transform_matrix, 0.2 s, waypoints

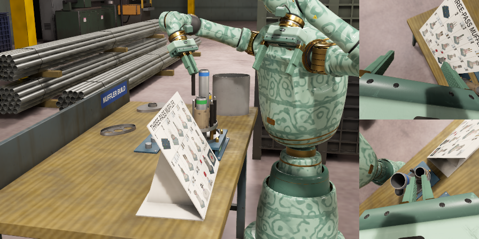R 502 2 314, -24 49 -84, 90 44 0, 13. L 442 449 388, 50 16 -85, 30 -95 0, 110. Base. Camera 1129 1540 602, -33 -90 -28, -94 35 -1
right matrix: -0.368 0.899 -0.237 0.502 0.751 0.437 0.494 0.002 0.548 0.003 -0.836 0.314; gripper: 0.013
left matrix: 0.813 0.303 0.498 0.442 0.257 -0.953 0.160 0.449 0.523 -0.002 -0.852 0.388; gripper: 0.110
base: 0.000 0.000 0.000

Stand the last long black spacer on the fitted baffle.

right matrix: -0.367 0.900 -0.236 0.502 0.752 0.436 0.494 0.001 0.548 0.003 -0.837 0.309; gripper: 0.010
left matrix: 0.813 0.295 0.503 0.443 0.254 -0.956 0.150 0.448 0.524 0.006 -0.851 0.389
base: -0.001 0.000 -0.001
